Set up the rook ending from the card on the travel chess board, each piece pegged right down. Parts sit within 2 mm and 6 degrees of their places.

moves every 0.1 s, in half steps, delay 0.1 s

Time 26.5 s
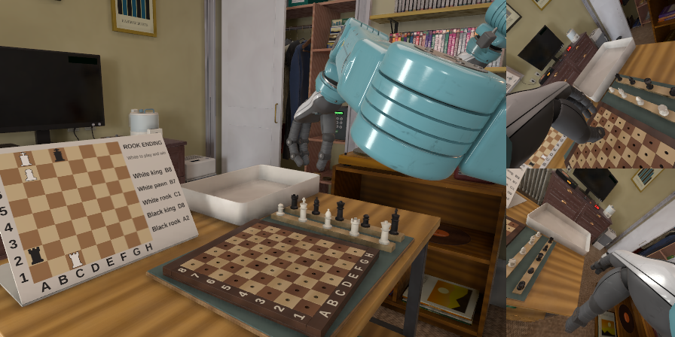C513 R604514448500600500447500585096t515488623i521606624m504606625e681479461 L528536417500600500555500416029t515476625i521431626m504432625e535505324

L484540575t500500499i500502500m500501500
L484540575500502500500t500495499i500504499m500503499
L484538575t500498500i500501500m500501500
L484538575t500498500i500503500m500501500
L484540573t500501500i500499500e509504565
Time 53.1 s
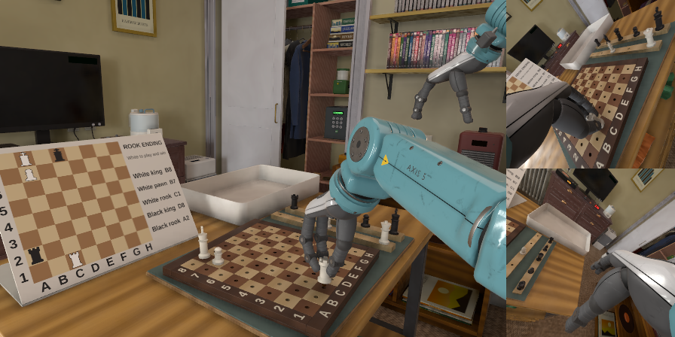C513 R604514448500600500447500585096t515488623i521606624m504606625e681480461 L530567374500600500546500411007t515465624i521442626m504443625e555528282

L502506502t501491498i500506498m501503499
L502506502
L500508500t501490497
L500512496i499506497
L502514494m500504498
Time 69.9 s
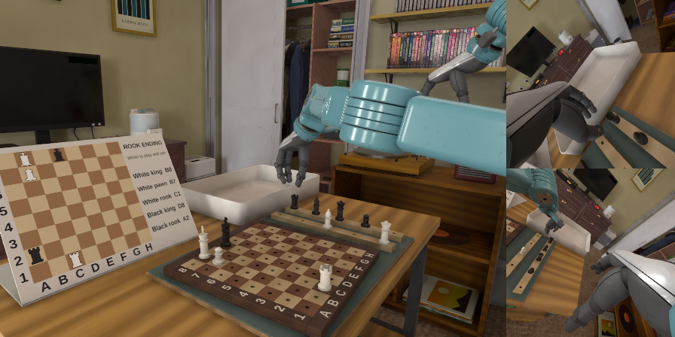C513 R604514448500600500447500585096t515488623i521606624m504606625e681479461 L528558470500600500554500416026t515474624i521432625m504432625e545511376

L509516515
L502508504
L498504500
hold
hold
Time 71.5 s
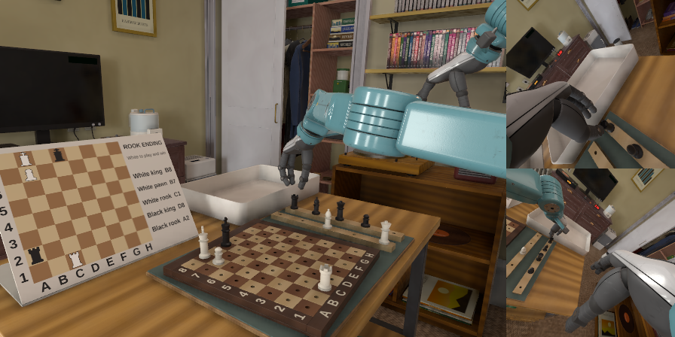C513 R604514448500600500447500585096t515488623i521606624m504606625e681479461 L529560472499600500554500416026t515474624i521432625m504432625e546512378

hold
L500514500
L502530500t500499500i500502500m500501500
L502540500t500496500
L500540500t500498500m500502500
L500534500t500495500i500504500m500505500e498510500
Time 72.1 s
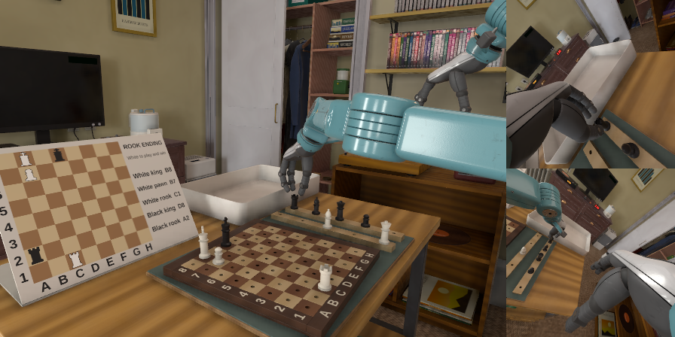C513 R604514448500600500447500585096t515488623i521606624m504606625e681479461 L529567472499600500554500416023t515472624i521434625m504433625e546516378

L500526500t500496500i500504500m500505500e500504500
L500514500t500496500i500504500m500505500
Lt500496500i500504500m500505500
Lt500496500i500504500m500505500
Lt500496500i500505500m500506500
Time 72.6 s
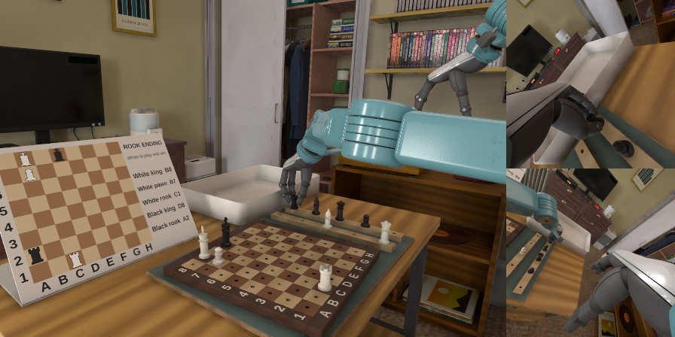C513 R604514448500600500447500585096t515488623i521606624m504606625e681479461 L529572472499600500554500416012t515467624i521439625m504440625e546517378

Lt499500500i500505500m500501500
L500498500t500498499i500501499m501501499
L500492500t500493498i499502499m501502499
L500484500t501488496i499504498m500504498
L500476500t501492498i499504499m500503499
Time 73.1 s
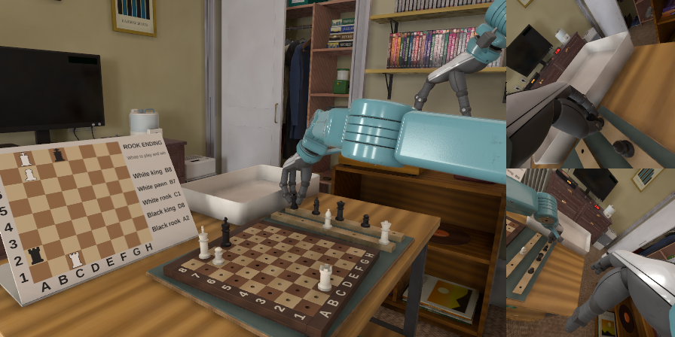C513 R604514448500600500447500585096t515488623i521606624m504606625e681479461 L529571472499600500554500416008t515465624i521442625m504442626e546517378

L500474500m500504498
L500474500
L500478500
L500486500
L500494500
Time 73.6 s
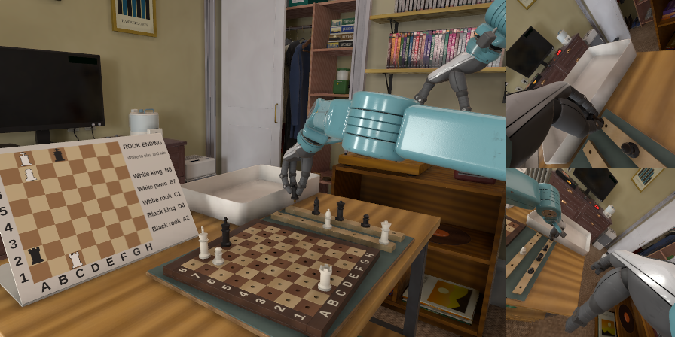C513 R604514448500600500447500585096t515488623i521606624m504606625e681479461 L529564472499600500554500416007t516464624i521442625m504443625e546514378

hold
hold
L497500486
L495500465500498498500
L491500439500496498500
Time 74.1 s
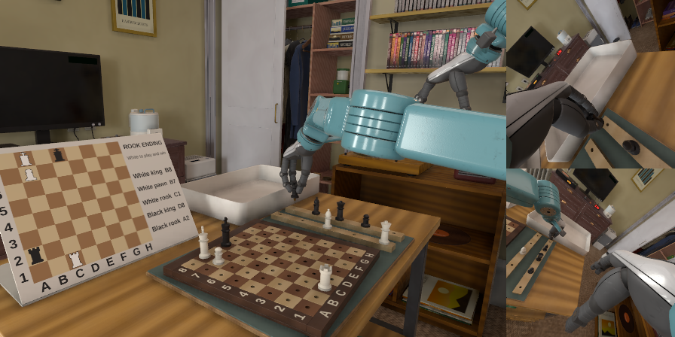C513 R604514448500600500447500585096t515488623i521606624m504606625e681479461 L529564469500600500554500416007t516464624i521442625m504443625e544513375

L489500417500496500500
L488500403500496500500e462486407
L486500397500494500500t500492498i500505498
L485500394498494500500t500491497
L485500392498494498500t500490497i500506498
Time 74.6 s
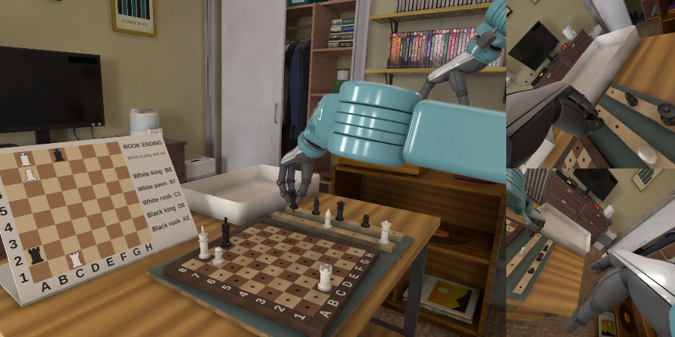C513 R604514448500600500447500585096t515488623i521606624m504606625e681480461 L525564444499600501558501419007t515464624i521442625m504443625e535512350

L485500392498494498500
L487500393498494500500
L487500393498494500500m500504498
L485500394500494500500
L485502394500494498500
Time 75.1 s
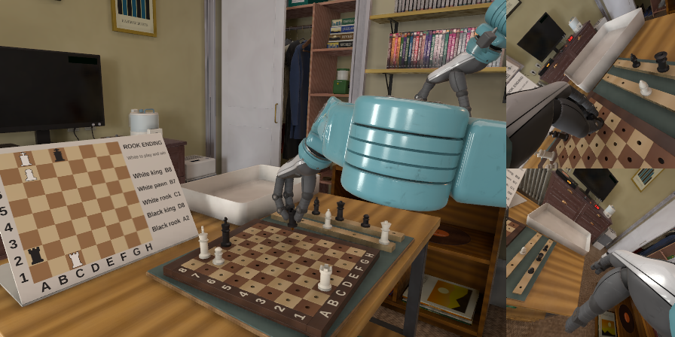C513 R604514448500600500447500585096t515488623i521606624m504606625e681480461 L522564418499600501562501422006t515464624i521442625m504443625e533515327

L485500394498494498500
L487500395498494500500t501492498i499505499
L487500395498496500500t501491497i499505498
L485500392498496500500i500506498
L485500394t501492498i500505498
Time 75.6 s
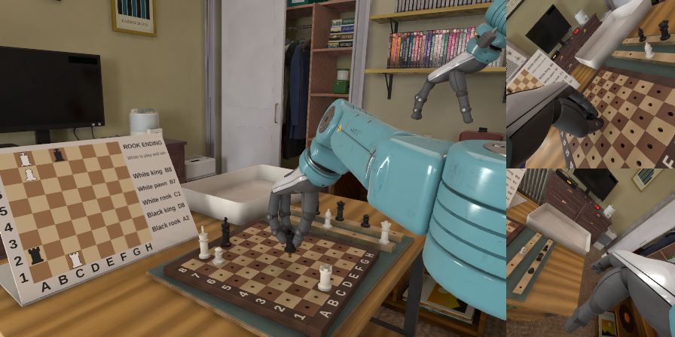C513 R604514448500600500447500585096t515488623i521606624m504606625e681480461 L517564386500600500566501425006t515464624i521442625m503443625e544523295

Re500500500 L486504401500498500500t500494498i500504499m501503499e556538424
L487508411
L491514437
L495518461
L497516484
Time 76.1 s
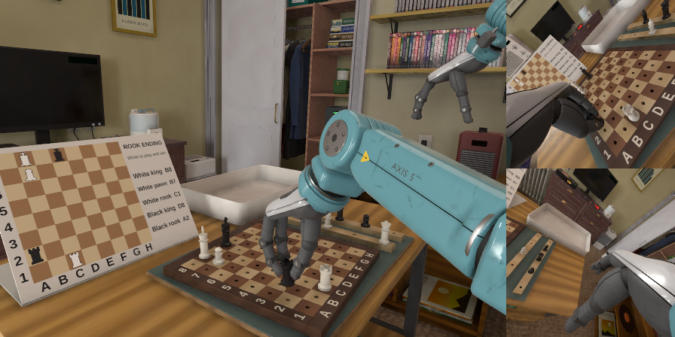C513 R604514448500600500447500585096t515488623i521606624m504606625e681480461 L515566366499600501567501426007t515464624i521442625m504442626e557530281

L498510496
hold
hold
L500500500
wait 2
L502502500
hold
L502504500
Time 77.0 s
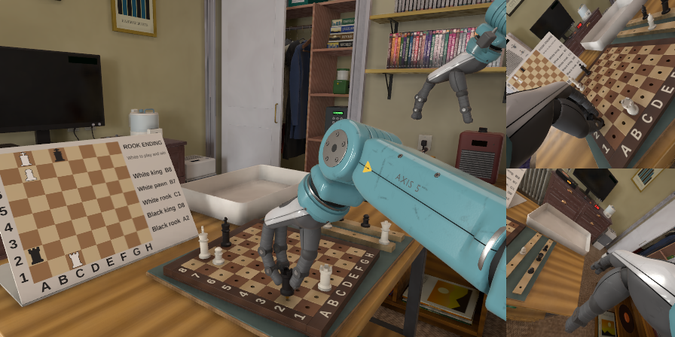C513 R604514448500600500447500585096t515488623i521606624m504606625e681480461 L515568366500600500567501426007t515464624i521442625m504442626e557530280

L502508500
L502512498
L504514496t501493498
hold
Lt502492498i499505498m500504498
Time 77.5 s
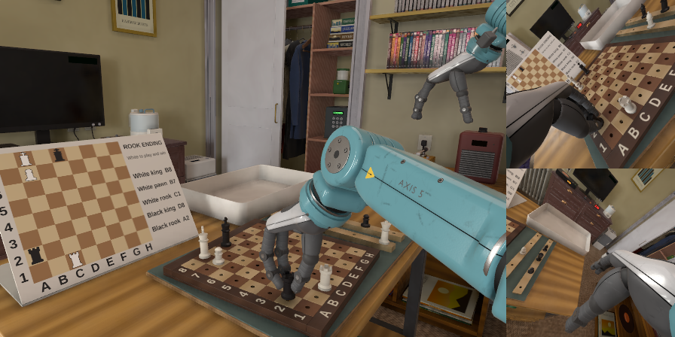C513 R604514448500600500447500585096t515488623i521606624m504606625e681480461 L515569366499600501567501426007t515464624i521442625m504442626e558530280

L500504498t502491497
hold
Li500506498
L500508500
L500512498t500491498
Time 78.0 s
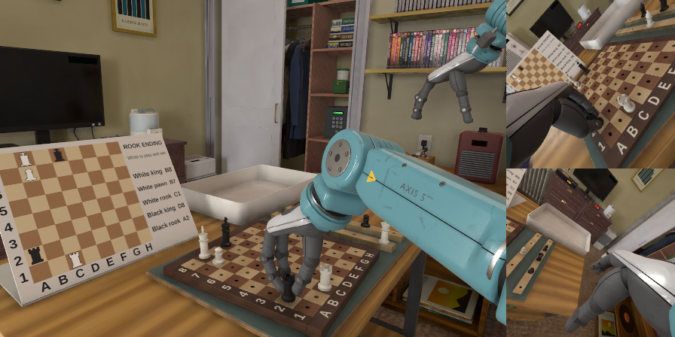C513 R604514448500600500447500585096t515488623i521606624m504606625e681480461 L515570365499600501567501426006t516464624i521442625m504443625e558530279

L502516498
L502516498
L500516498
hold
hold
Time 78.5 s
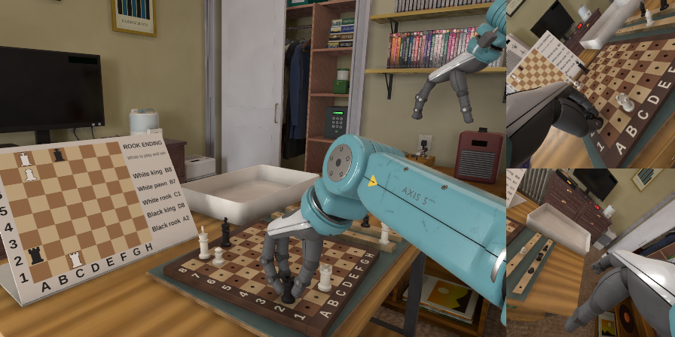C513 R604514448500600500447500585096t515488623i521606624m504606625e681480461 L515571365499600501567502426006t516463624i522442625m504443625e558530279

L500512498t500496499i500503499m500502500
L500510500t500499500i500500501m500500501
L500508500t500501500i500499500m500499500
L500504500498500498500t500502500i500498500m500498500
L500500500t500502500i500498500m500497500
L500496502t500503500i500497500m500497500
L500494502t500508500i500491500m500491500
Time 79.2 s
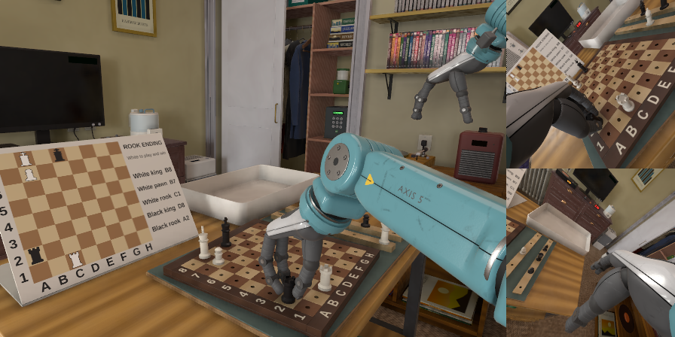C513 R604514448500600500447500585096t515488623i521606624m504606625e681480461 L515571365500600500567500426011t516466625i522440625m504440625e558530280

L500492502t499502500i499497500m500498500
L500480500t499505500i499495500m500495500
L498468500i500499500
L491462507500506500500e489500511
L483462517500512500500e478496520
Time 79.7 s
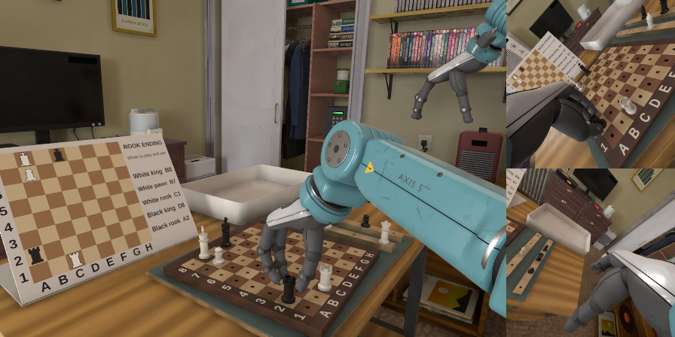C513 R604514448500600500447500585096t515488623i521606624m504606625e681479461 L515566366500600500567500425024t515473624i521433625m504433625e556530281

L461466537500516500500e461484539
L441470555500518500500
L428474568500522500500
L422476572500524500500
L420478574500522502500
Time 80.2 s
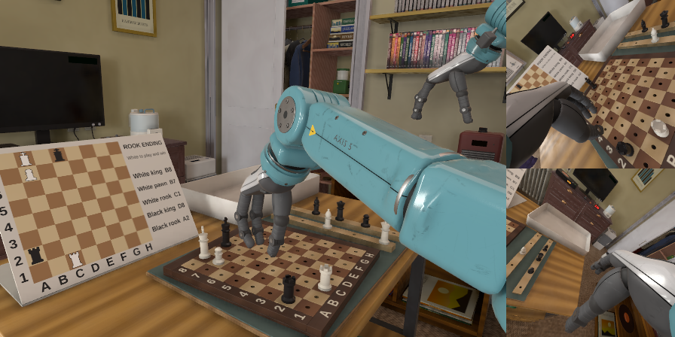C513 R604514448500600500447500585096t515488623i521606624m504606625e681480461 L501557379501600500553500415025t515473624i522433625m504433625e543522297

L422478574500520502500
L426482570500518502500
L433488561502514502500e472472590
L450500544
L470510526500502502500
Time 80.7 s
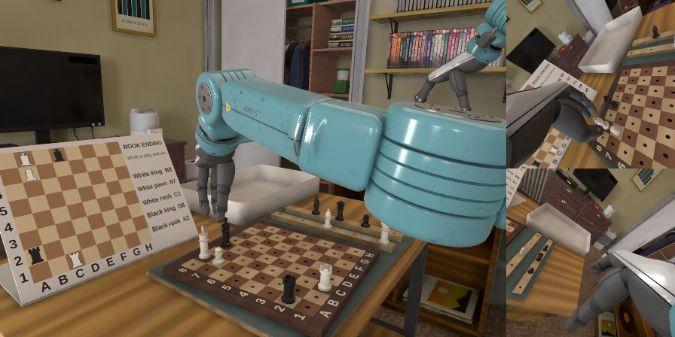C513 R604514448500600500447500585096t515488623i521606624m504606625e681479461 L482553397500600500538500408025t515473624i522433625m504433625e534514320

L487514511
L496508502
L498504498
hold
hold
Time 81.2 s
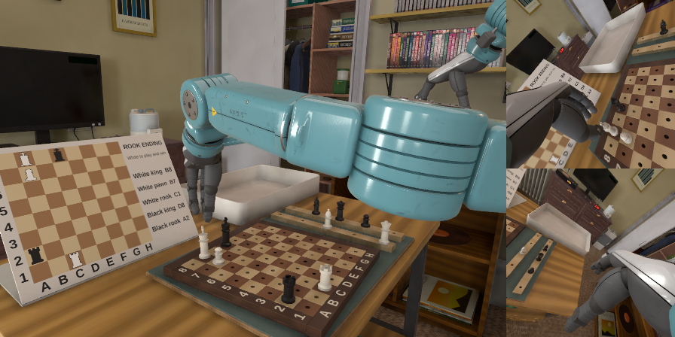C513 R604514448500600500447500585096t515488623i521606624m504606625e681479461 L480555399500600500538500407025t515473624i522433625m504433625e534515323

hold
L500514498
L500528498
L500540498
L500542498t500496500i500503500m501502500
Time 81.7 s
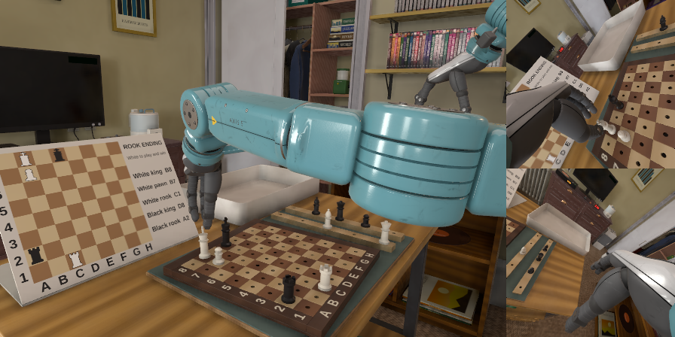C513 R604514448500600500447500585096t515488623i521606624m504606625e681480461 L480559399500600500538500407025t515473624i522433625m504433625e534516322

L500536498t500494500i500505500m501505500
L500526500t500494500i500505500
L500514500t500495500i500505500m500505500
L500506500t500495500i500505500m500504500
Lt500495500i500505500m500505500
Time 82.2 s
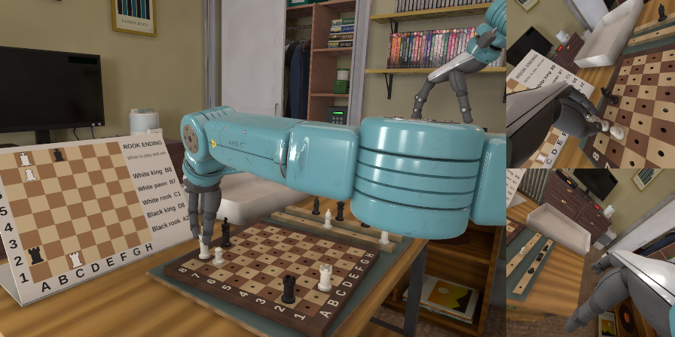C513 R604514448500600500447500585096t515488623i521606624m504606625e681480461 L480566398500600500538500407012t515466625i522440626m504438625e534518322

Lt500500499i500506500m500505500
Lt500501499i499500499m500502500
Lt501494498i499503498m500500499
Lt501488497i499504498
Lt501486496i500507498m500501499
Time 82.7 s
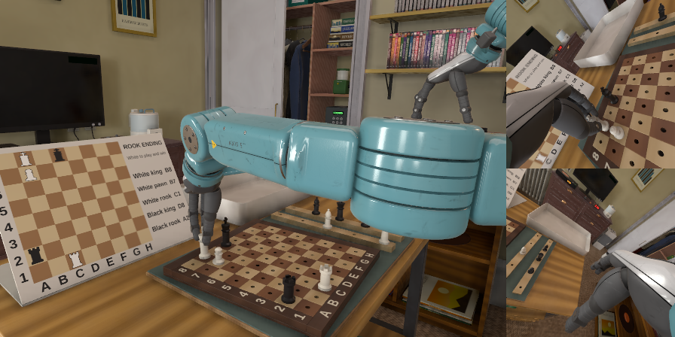C513 R604514448500600500447500585096t515488623i521606624m504606625e681480461 L480566398500600500538500407009t515466624i521442625m504442625e534518322

Lt501488497m500503499
L502500498
L506502495t501490497
L504506494
L502510496
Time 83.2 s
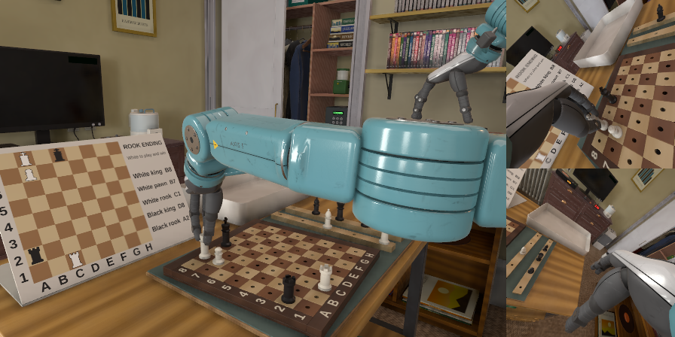C513 R604514448500600500447500585096t515488623i521606624m504606625e681479461 L480566398500600500538500407006t515463624i522442625m504441625e534518321

L500514498
L500518496
L500520496
L498522496
L498522496
